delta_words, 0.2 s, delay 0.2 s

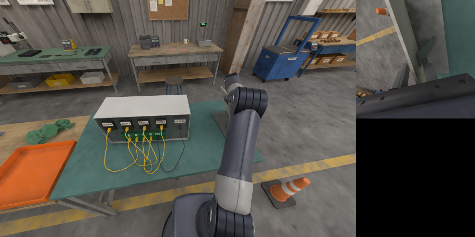R 392 517 638, 42 91 6, -89 42 -16, 33. Base. Head 0 45. Camera 760, 0 70 71, 100 0 0

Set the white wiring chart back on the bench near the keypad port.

R right 0 tipaway 0 close 33 B500500500 E501500
